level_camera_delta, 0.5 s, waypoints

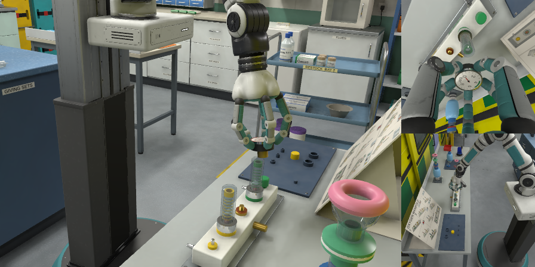R 145 324 775, 18 96 -23, 74 -28 -61, 45, tips 0 -29 147, 28 -9 146, 18 25 146, -18 25 147, -28 -9 146. Base. Camera 515, 2 38 93, 100 -4 0

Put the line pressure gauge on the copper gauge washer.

R463544456518478513485t500515493i484506493m489484491r512484491l516504493 B500500500
